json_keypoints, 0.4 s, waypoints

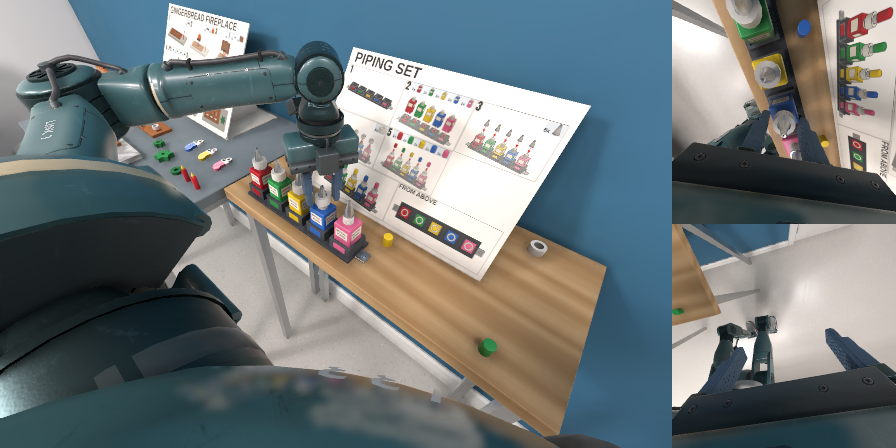R 287 -326 242, 0 0 -100, 0 -100 0, 110. L 376 342 96, 0 1 -100, 86 -50 -1, 39. Base. Camera 90 54 438, 52 47 -72, 67 -75 0
{"right": {"points": [286.8, -326.1, 361.9, 287.3, -261.2, 241.9, 287.3, -391.2, 241.9]}, "left": {"points": [376.3, 341.1, 216.1, 401.2, 327.7, 95.8, 350.4, 357.2, 96.4]}, "base": [0.0, 0.0, 0.000]}

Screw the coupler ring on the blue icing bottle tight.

{"right": {"points": [286.9, -326.3, 361.9, 287.3, -261.3, 241.9, 287.4, -391.3, 241.9]}, "left": {"points": [375.5, 341.9, 216.6, 402.4, 354.1, 96.7, 348.2, 331.1, 96.6]}, "base": [0.0, 0.1, 0.000]}
